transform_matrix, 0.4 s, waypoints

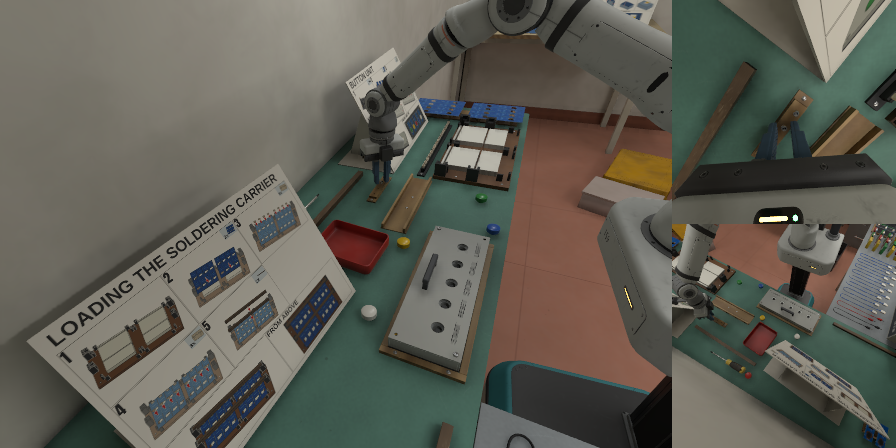R 661 -272 830, 0 0 -100, -83 -55 0, 18. Base. Camera 451 613 1370, 30 -73 -61, -94 -33 -6
matrix: 0.552 -0.834 -0.001 0.661 -0.834 -0.552 0.003 -0.272 -0.003 -0.001 -1.000 0.830; gripper: 0.018
base: 0.000 0.000 0.000

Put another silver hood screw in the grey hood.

matrix: 0.552 -0.834 0.000 0.661 -0.834 -0.552 0.002 -0.273 -0.002 -0.001 -1.000 0.831; gripper: 0.000
